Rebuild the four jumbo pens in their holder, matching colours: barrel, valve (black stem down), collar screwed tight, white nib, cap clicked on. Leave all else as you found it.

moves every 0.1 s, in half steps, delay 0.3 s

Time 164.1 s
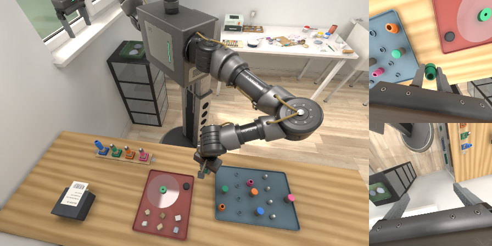C552 R382574445494600507477505403110e390501505 L515682327500600500418500557027e565585317

L390492544500478500500e353494465
L394492552500478502500e354488476
L397492557500478502500
L399492561500476500500
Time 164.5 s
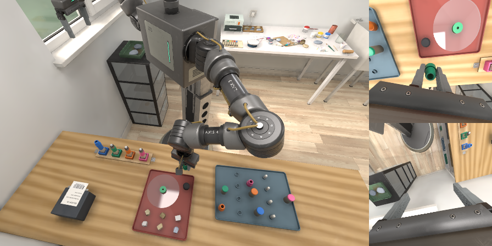C552 R382574445494600507477505403110e390501505 L492680333500600500410500544027e536584307

L399492561500476500500
L397492555502478500500
L392492544502478500500e378490529
L388492534500478500500
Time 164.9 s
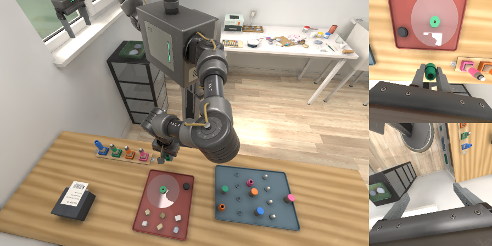C552 R382574445494600507477505403110e390501505 L471679345500600500404500529027e506583307

L386492526500478500500
L383492521500478502500
L383492519500478502500
L383492519500480502500
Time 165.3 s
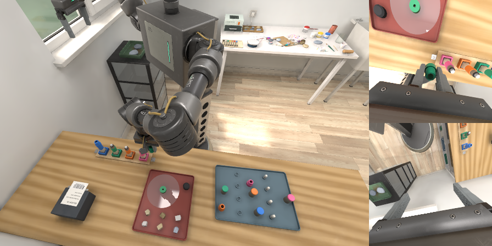C552 R382574445494600507477505403110e390501505 L450677353500600500401500515027e483581314

L385492519500480502500
L385492521500478500500
L385492521500478500500
L399498517500484502500e429498562
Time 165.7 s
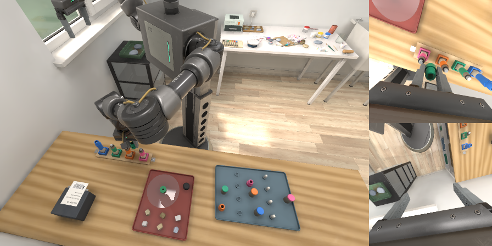C552 R382574445494600507477505403110e390501505 L427676358500600500400500500027e466581324

Re500498500 L418504513498488502500e444502554
L447514508e461508540
L473526505
L490516499
